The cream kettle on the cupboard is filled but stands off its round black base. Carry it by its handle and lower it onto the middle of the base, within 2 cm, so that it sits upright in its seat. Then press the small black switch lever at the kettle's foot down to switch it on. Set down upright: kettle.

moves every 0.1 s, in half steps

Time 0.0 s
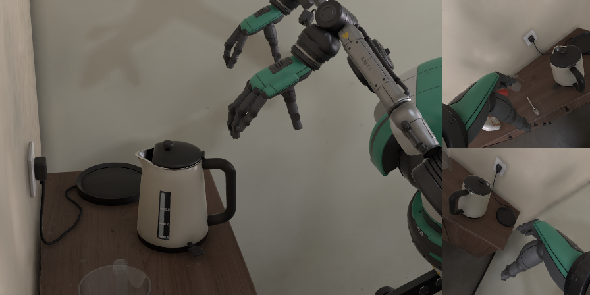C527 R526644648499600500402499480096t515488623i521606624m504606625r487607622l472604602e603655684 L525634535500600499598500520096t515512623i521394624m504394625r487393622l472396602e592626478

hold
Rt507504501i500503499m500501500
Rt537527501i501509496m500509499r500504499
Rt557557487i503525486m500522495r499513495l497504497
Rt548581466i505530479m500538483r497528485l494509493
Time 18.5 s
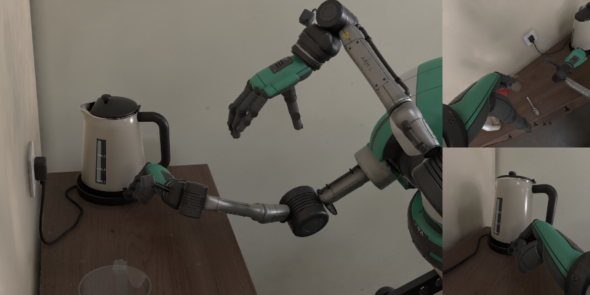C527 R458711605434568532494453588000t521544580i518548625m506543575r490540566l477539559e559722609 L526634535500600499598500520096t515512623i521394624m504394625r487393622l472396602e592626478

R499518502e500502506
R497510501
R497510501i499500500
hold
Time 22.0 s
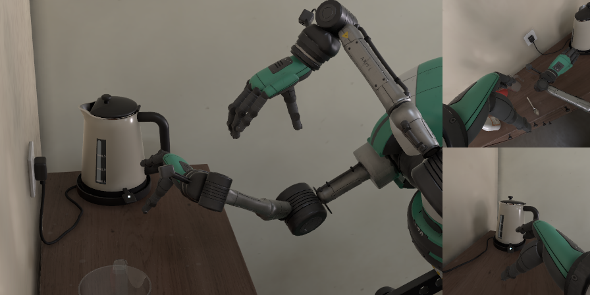C527 R469693582434568532494453588096t515487623i521601626m504607626r488607622l472604602e555714597 L525634535500600499598500520096t515512623i521394624m504394625r487393622l472396602e592626478

hold
hold
hold
hold
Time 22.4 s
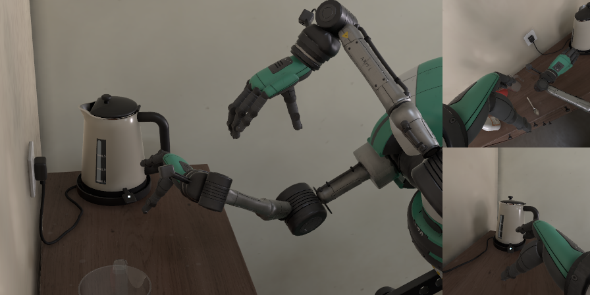C527 R469693582434568532494453588096t515487623i521601626m504607626r488607622l472604602e555714597 L525634535500600499598500520096t515512623i521394624m504394625r487393622l472396602e592626478

hold
hold
hold
hold
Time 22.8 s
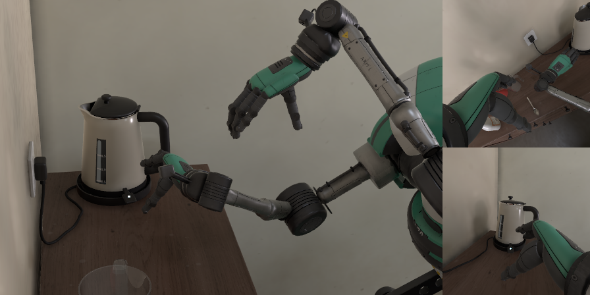C527 R469693582434568532494453588096t515487623i521601626m504607626r488607622l472604602e555714597 L525634535500600499598500520096t515512623i521394624m504394625r487393622l472396602e592626478

done
